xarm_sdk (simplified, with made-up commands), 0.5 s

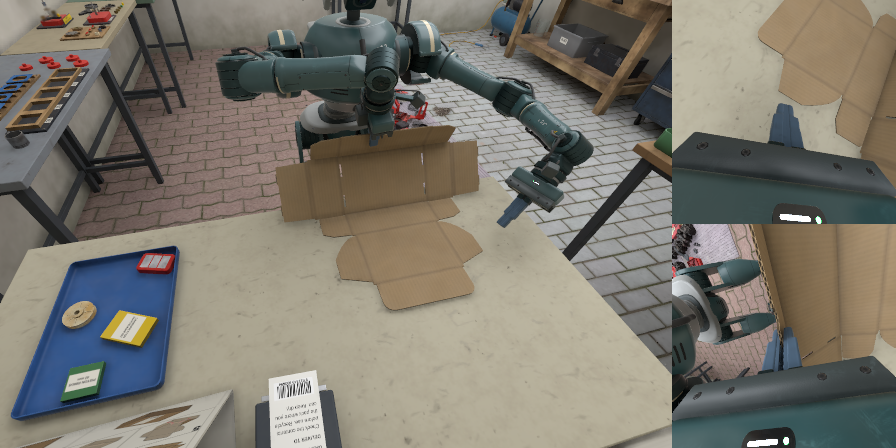R 392 -45 176, -33 11 -94, 94 -1 -33, 3. L 632 214 63, 23 -64 -73, -94 -34 0, 0. Base. Camera 1047 -304 618, -66 17 -73, 24 97 1
right.set_servo_cartesian([392.4, -44.8, 176.3, -160.4, -5.9, 87.4])
right.set_gripper_position(21)
left.set_servo_cartesian([631.7, 214.1, 63.4, 179.8, -43.1, -70.1])
left.set_gripper_position(0)
base.move(0.0, 0.0, 0.0)

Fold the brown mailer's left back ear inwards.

right.set_servo_cartesian([447.0, -45.5, 71.1, -139.7, -4.3, 85.4])
right.set_gripper_position(0)
left.set_servo_cartesian([639.0, 235.5, 66.1, 179.7, -49.8, -69.9])
left.set_gripper_position(3)
base.move(0.2, -0.1, 0.0)
